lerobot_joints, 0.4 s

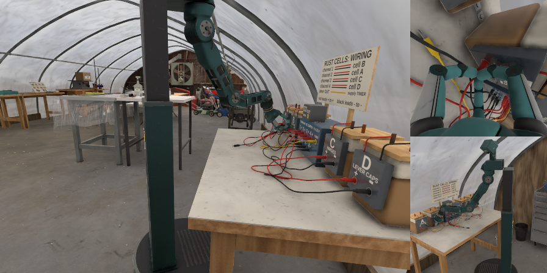R joints -15 28 70 -1 -70 90, 642 52 70, 52 -54 -66, -10 -80 59, 2, tips 0 -12 136, 5 3 133, -9 5 137. Torso joints 710. Base. Camera -206 -926 327, 31 92 -25, 95 -32 2
{"j1.pos": -15.3, "j2.pos": 27.7, "j3.pos": 70.3, "j4.pos": -1.5, "j5.pos": -69.9, "j6.pos": 90.0, "grip.pos": 1, "thumb_x.pos": 0.0, "thumb_y.pos": -11.6, "thumb_z.pos": 136.0, "index_x.pos": 4.7, "index_y.pos": 2.7, "index_z.pos": 133.1, "middle_x.pos": -9.3, "middle_y.pos": 5.3, "middle_z.pos": 137.3, "t1.pos": 710.2, "forward.pos": 0.0, "left.pos": 0.0, "turn_left.pos": 0.0}

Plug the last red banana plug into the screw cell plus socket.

{"j1.pos": -15.5, "j2.pos": 26.8, "j3.pos": 72.1, "j4.pos": -2.1, "j5.pos": -69.9, "j6.pos": 90.3, "grip.pos": 0, "thumb_x.pos": 0.0, "thumb_y.pos": -2.8, "thumb_z.pos": 130.7, "index_x.pos": -2.1, "index_y.pos": -1.6, "index_z.pos": 128.6, "middle_x.pos": 3.9, "middle_y.pos": -2.3, "middle_z.pos": 127.5, "t1.pos": 710.2, "forward.pos": 0.2, "left.pos": 0.0, "turn_left.pos": -0.1}
